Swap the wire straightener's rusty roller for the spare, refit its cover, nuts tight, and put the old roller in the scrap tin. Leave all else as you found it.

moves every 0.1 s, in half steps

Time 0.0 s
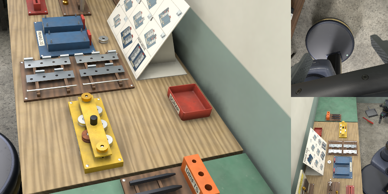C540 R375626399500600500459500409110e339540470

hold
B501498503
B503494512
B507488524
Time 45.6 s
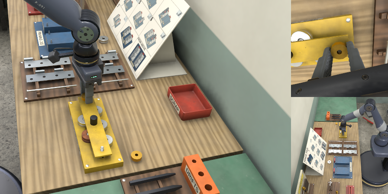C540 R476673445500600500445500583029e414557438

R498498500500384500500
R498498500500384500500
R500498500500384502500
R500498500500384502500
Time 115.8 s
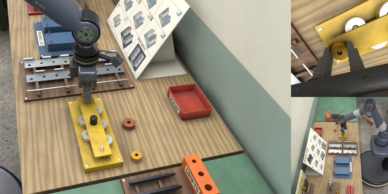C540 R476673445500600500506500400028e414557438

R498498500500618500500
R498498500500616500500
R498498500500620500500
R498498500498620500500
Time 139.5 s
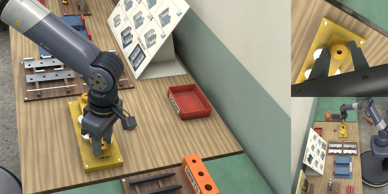C540 R492672397501600500466500406037e424567416

R498498500500382502500
R498498500500382500500
R498498498500382500500
R500500498500384500500
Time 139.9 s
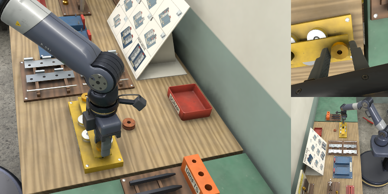C540 R492672397500600500553500415037e424567416

R500500500500384500500
R498498500500382500500
R498498500500380500500
R498498500500382500500
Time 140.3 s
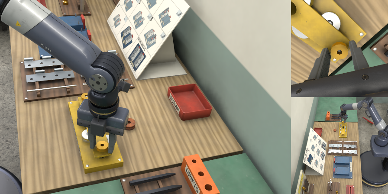C540 R492672397500600500599500489037e424567415

R498498500500382500500
R498498500500382500500
R500498500500382500500
R500500500500390500463
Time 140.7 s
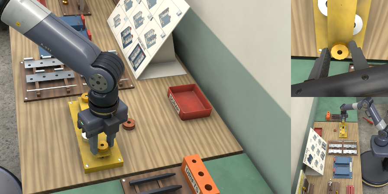C540 R492672397500600500571500570037e424567416

R498500500500432500500
R498498500500478500500
hold
hold
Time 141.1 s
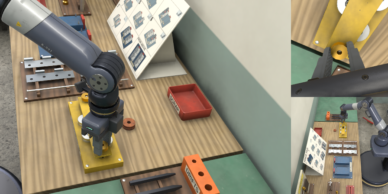C540 R492673397500600500547500589029e424567416

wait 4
R498496500
hold
hold
R498496500500550500500
R498496500500600500500
R498496500500614498500
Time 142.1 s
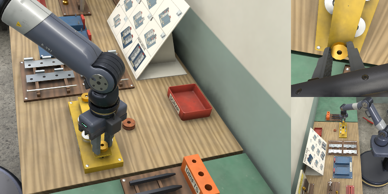C540 R492673397500600500576500565028e424567416

R498496500500616498500
R498496500500620500500
R498496500500618500500
R498496500500616498500
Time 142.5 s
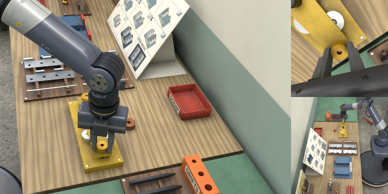C540 R492673397500600500598500481028e424567416

R498496500500618498500
R498496500500618500500
R498496500500620500500
R498496500500618498500
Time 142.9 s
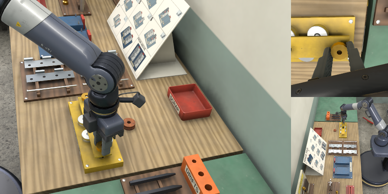C540 R492673397500600500547500412028e424567415

R498496500500618500500
R498496500500620500500
R498496500500618500500
R498496500500616500500
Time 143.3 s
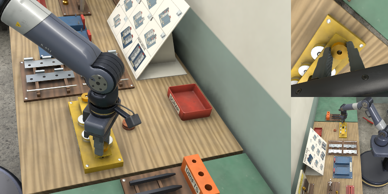C540 R492673397500600500459500409028e424567415

R498496500500616500500
R498496500500620500500
R498496500500620500500
R498496500500618500500
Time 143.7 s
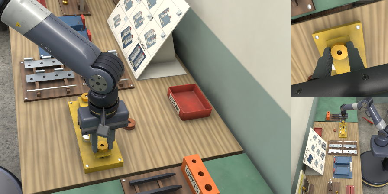C540 R492673397500600501403500475028e424567415

R498496500500618500500
R498496500500618500500
R498496500500616500500
R498496500500616500500
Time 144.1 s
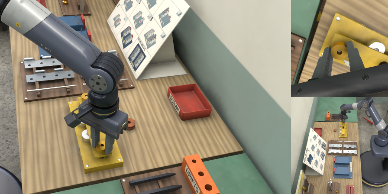C540 R492673397500600500419500559028e424567415

R498496500500620500500
R498496500500620500500
R498496500500610500510
R498496500500568500509
